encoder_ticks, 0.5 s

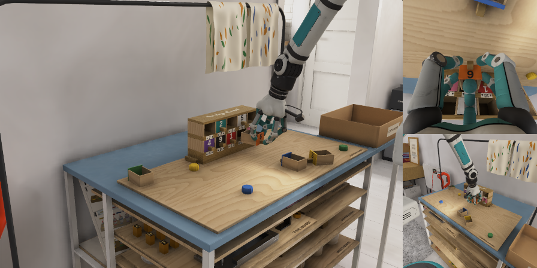R joints 18 37 110 17 17 -67, 609 -160 84, 30 -1 -95, 80 55 25, 42, tips 0 -35 147, 33 -11 147, 20 25 148, 12 -17 93, -28 -10 147. Torso joints 655. Base. Camera 83 1043 487, 51 -80 -30, -84 -54 1
2258,2466,3301,2242,2238,1282,42,0,-35,147,33,-11,147,20,25,148,12,-17,93,-28,-10,147,655,0,0,2048

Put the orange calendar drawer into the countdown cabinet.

2253,2481,3269,2201,2259,1338,27,0,-35,147,33,-10,146,7,13,141,12,-17,93,-14,-1,140,655,0,0,2048
